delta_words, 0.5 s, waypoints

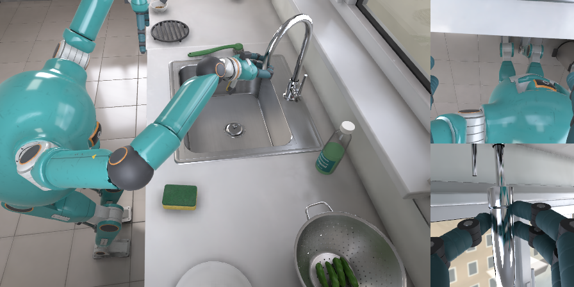R 163 549 729, 69 37 62, -66 -1 75, 17, tips 0 -18 145, 12 17 147, -12 16 147. L -214 530 847, -7 100 -1, 13 0 -99, 126, tips 0 75 145, 12 -74 147, -12 -74 147. Camera 1703, 2 79 62, 100 -3 0

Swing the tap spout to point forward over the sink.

R left 41 down 1 away 79 cw 21 close 15t500510496i500491497m500491497 L right 0
